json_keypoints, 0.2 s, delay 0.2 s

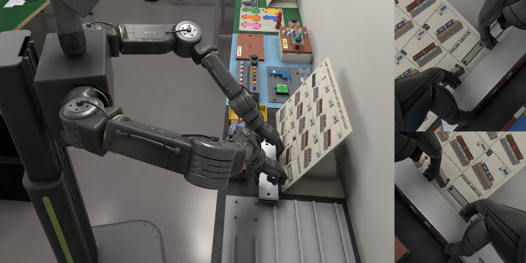R 560 -178 40, 0 0 -100, 99 -15 0, 53, tips 13 7 105, 20 74 105, 5 71 105, -8 35 47, -18 35 43. L 599 -52 39, 0 0 -100, -90 44 0, 53, tips 13 -7 105, 19 -74 106, 5 -72 106, -9 -35 47, -18 -35 43. Base. Camera 205 -932 899, 14 76 -63, 98 -18 -1
{"right": {"points": [560.1, -178.8, 159.5, 523.5, -172.9, 39.7, 596.0, -183.9, 39.4], "thumb": [13.2, 6.7, 104.6], "index": [19.9, 73.7, 105.3], "middle": [5.0, 71.5, 105.4], "ring": [-8.2, 35.2, 47.2], "little": [-18.4, 35.0, 42.9]}, "left": {"points": [599.0, -51.6, 159.4, 566.0, -35.6, 39.4, 631.9, -67.5, 39.4], "thumb": [13.2, -7.3, 104.5], "index": [19.5, -74.2, 105.6], "middle": [5.2, -72.2, 105.6], "ring": [-8.8, -35.5, 47.0], "little": [-18.4, -34.8, 42.8]}, "base": [0.0, 0.0, 0.000]}

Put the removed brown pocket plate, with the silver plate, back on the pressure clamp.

{"right": {"points": [560.4, -178.5, 158.6, 521.3, -172.2, 38.7, 599.0, -183.9, 38.6], "thumb": [12.8, 3.3, 104.6], "index": [19.6, 76.7, 105.3], "middle": [4.9, 74.5, 105.4], "ring": [-8.2, 34.6, 47.6], "little": [-18.2, 35.3, 42.6]}, "left": {"points": [598.8, -51.6, 158.3, 563.5, -34.4, 38.3, 634.1, -68.7, 38.3], "thumb": [13.3, -4.2, 104.6], "index": [19.5, -77.4, 105.5], "middle": [5.1, -75.4, 105.6], "ring": [-9.0, -35.7, 46.8], "little": [-18.0, -34.8, 42.7]}}
